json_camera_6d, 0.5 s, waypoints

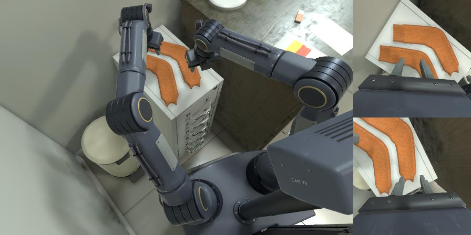R 83 -188 898, -4 19 98, 96 -27 9, 42. L -96 -260 935, 12 15 98, 95 27 -16, 42. Base. Camera 1456, -2 -41 -91
{"right": {"position": [0.083, -0.188, 0.898], "rotation": [-0.278, -0.946, 0.168, 0.960, -0.266, 0.090], "gripper": 0.042}, "left": {"position": [-0.096, -0.260, 0.935], "rotation": [0.293, -0.951, 0.104, 0.948, 0.275, -0.159], "gripper": 0.042}, "base": [0.000, 0.000, 0.000]}

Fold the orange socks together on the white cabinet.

{"right": {"position": [0.063, -0.195, 0.950], "rotation": [-0.251, -0.953, 0.172, 0.967, -0.239, 0.084], "gripper": 0.042}, "left": {"position": [-0.087, -0.338, 1.017], "rotation": [0.323, -0.942, 0.094, 0.938, 0.306, -0.165], "gripper": 0.042}, "base": [0.000, 0.000, 0.000]}
